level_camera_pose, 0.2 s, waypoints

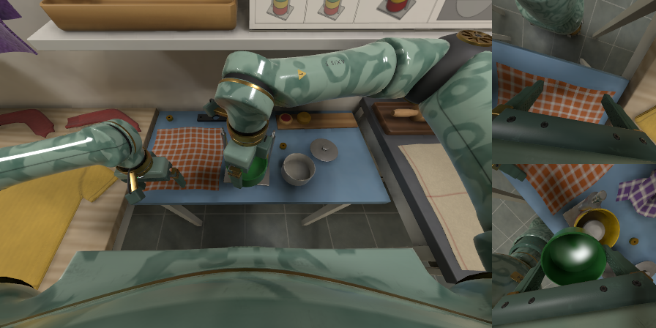R 3 354 193, 0 100 0, 39 0 92, 101. L -250 460 183, 0 100 -1, -100 0 -6, 110. Base. Camera 505, 0 88 48, 100 0 0
R501588298500600500539500592101 L437615296500600499400500494110 B500500500

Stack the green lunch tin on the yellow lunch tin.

R501589303500600501539500592097
